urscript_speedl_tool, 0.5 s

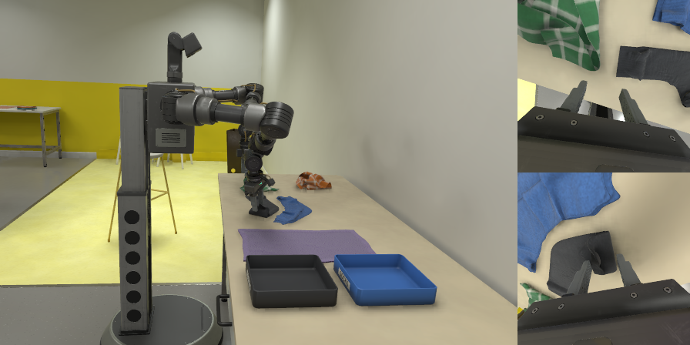R 21 516 1679, 14 96 26, -45 29 -84, 46. L -46 447 1986, 0 100 0, 27 0 -96, 60. Base. Camera 1385, 1 22 98, 100 -5 0

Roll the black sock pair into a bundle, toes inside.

speedl(in_tool([0.000, 0.009, 0.038, 0.06, 0.00, 0.00]), a=5) # right
rq_move(148) # right
speedl(in_tool([0.000, 0.000, 0.000, 0.00, 0.00, 0.00]), a=5) # left
rq_move(117) # left
set_base([0.000, 0.000, 0.000])
